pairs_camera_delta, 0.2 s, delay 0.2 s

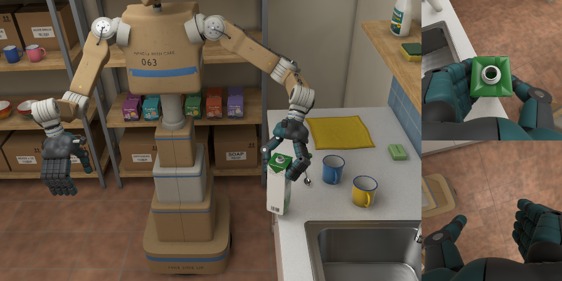R -487 136 1475, 23 89 39, -35 46 -82, 115, tips 0 -74 181, 43 67 183, 14 67 183, -14 67 183, -43 67 183. L 242 101 1424, -29 96 -5, -86 -24 44, 62, tips 0 45 180, 43 -43 183, 14 -43 183, -14 -43 183, -43 -42 183. Camera 2034, -7 -81 -58

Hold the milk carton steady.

R: position x=+10 y=+4 z=+1 rotation rx=-0.9 ry=+1.3 rz=-0.9 grip=-17 thumb thumb_x=+0 thumb_y=+10 thumb_z=+0 index index_x=+0 index_y=-6 index_z=+0 middle middle_x=+0 middle_y=-6 middle_z=+0 ring ring_x=+0 ring_y=-6 ring_z=+0 little little_x=+0 little_y=-6 little_z=+0 | L: position x=-94 y=+25 z=+10 rotation rx=+0.0 ry=+1.9 rz=+1.8 grip=-15 thumb thumb_x=+0 thumb_y=-21 thumb_z=-4 index index_x=+0 index_y=+9 index_z=-2 middle middle_x=+0 middle_y=+11 middle_z=-2 ring ring_x=+0 ring_y=+11 ring_z=-2 little little_x=+0 little_y=+9 little_z=-2
